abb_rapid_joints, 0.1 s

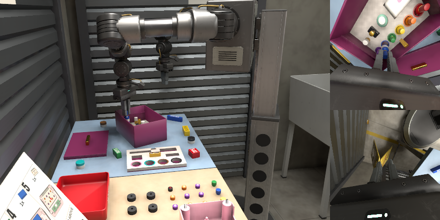R joints 94 40 -113 114 -70 -6 -75, 462 -280 132, 0 0 -100, -84 54 0, 19. L joints 91 26 -114 103 -67 -4 153, 492 198 105, 0 0 -100, 22 98 0, 13. Torso joints 807. Base. Camera -83 1327 553, 30 -89 -33, -95 -31 -2
T_ROB_R: MoveAbsJ [93.8,40.1,-113.1,113.6,-69.8,-5.5,-75.3], vmax, fine, tool0;
T_ROB_R: g_MoveTo 18.8;
T_ROB_L: MoveAbsJ [90.7,26.0,-114.0,102.9,-66.7,-4.3,153.5], vmax, fine, tool0;
T_ROB_L: g_MoveTo 12.8;
Set_torso [807.3];
Set_base [0.0,0.0,0.0];

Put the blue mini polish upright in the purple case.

T_ROB_R: MoveAbsJ [93.8,40.2,-113.1,113.6,-69.8,-5.5,-75.4], vmax, fine, tool0;
T_ROB_L: MoveAbsJ [88.7,25.9,-114.5,101.6,-65.5,-6.1,152.2], vmax, fine, tool0;
T_ROB_L: g_MoveTo 7.7;
Set_base [-0.1,0.0,0.0];
